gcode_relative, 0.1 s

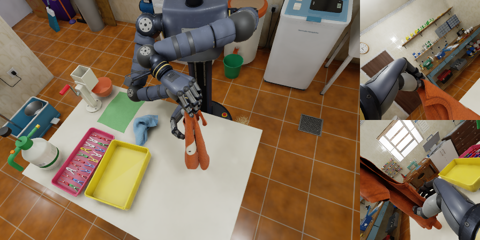R 573 -17 1137, 83 52 -21, 53 -85 0, 36, tips 15 21 124, 21 72 126, 4 72 125, -13 72 122, -28 74 109. L 616 14 1347, 42 45 -79, -54 -57 -61, 0, tips 14 -39 125, 21 -52 126, 4 -50 125, -13 -47 122, -28 -49 109. Base. Camera 973 74 1879, -52 -15 -84, -8 99 -12

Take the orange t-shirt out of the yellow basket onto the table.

T1 G91 G1 X0.0 Y0.0 Z0.0 A0.0 B0.0 C0.0 S34.3
T1 M100 (thumb) -0.2 2.3 0.2
T1 M100 (index) 0.0 -2.6 0.0
T1 M100 (middle) 0.0 -2.6 0.0
T1 M100 (ring) 0.0 -2.5 0.0
T1 M100 (little) 0.0 -3.0 0.0
